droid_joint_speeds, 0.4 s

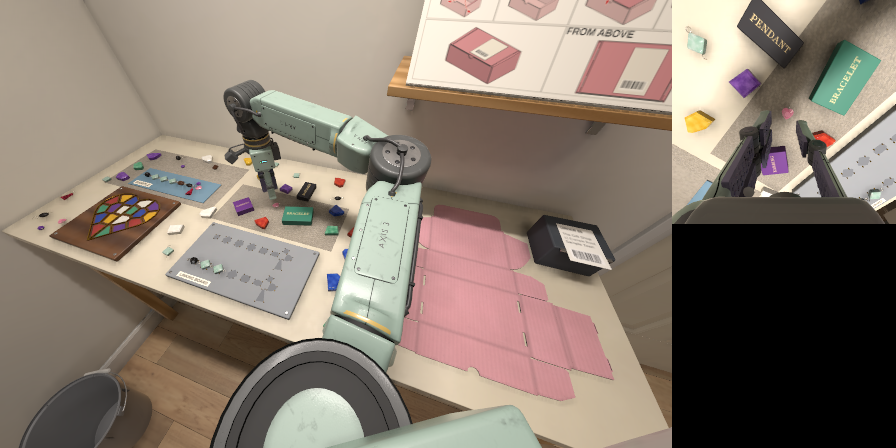R joints 36 101 -86 84 -79 95 -51, 792 69 843, -1 0 -100, -98 -17 1, 31. Torso joints 564. Base. Head -11 49. Camera 233 -15 1291, 65 -13 -75, -20 -98 0

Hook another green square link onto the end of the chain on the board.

[-0.34, -0.06, -0.08, -1.12, -0.14, 0.05, -1.47, 0.74, 0.000, 0.000, 0.000, 0.000, 0.00, 0.00]
